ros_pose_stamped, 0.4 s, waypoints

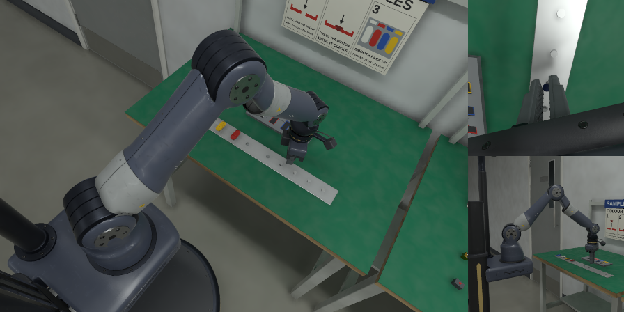R 542 -205 52, 0 0 -100, -91 -41 0, 11. Base. Camera -13 -318 849, 48 27 -84, 57 -82 7
pose: {position: {x: 0.5420, y: -0.2046, z: 0.0517}, orientation: {x: 0.841, y: -0.541, z: 0.001, w: 0.002}}
gripper: {position: 0.0108}
base: {forward: 0.0000, left: 0.0000, turn_left: 0.000}

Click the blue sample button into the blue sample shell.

pose: {position: {x: 0.5401, y: -0.0445, z: 0.0543}, orientation: {x: 0.789, y: -0.614, z: 0.003, w: 0.004}}
gripper: {position: 0.0090}
base: {forward: 0.0001, left: -0.0001, turn_left: 0.000}
